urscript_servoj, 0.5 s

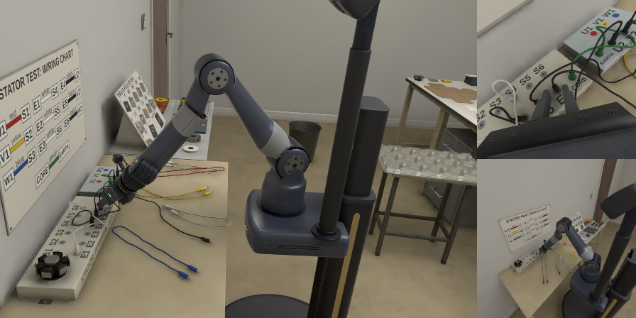R joints -16 48 92 -84 29 116, 626 47 72, 63 -32 -71, -46 -89 0, 25. Torso joints 508. Base. Camera 274 1225 794, -4 -91 -42, -100 2 7
servoj([-0.2716, 0.8391, 1.6123, -1.4634, 0.5040, 2.0283])
rq_move(196)
set_torso([0.508])
set_base([0.000, 0.000, 0.0000])

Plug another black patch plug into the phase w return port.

servoj([-0.3696, 0.5975, 1.7286, -1.1753, 0.6294, 1.7777])
set_base([0.000, 0.000, -0.0002])
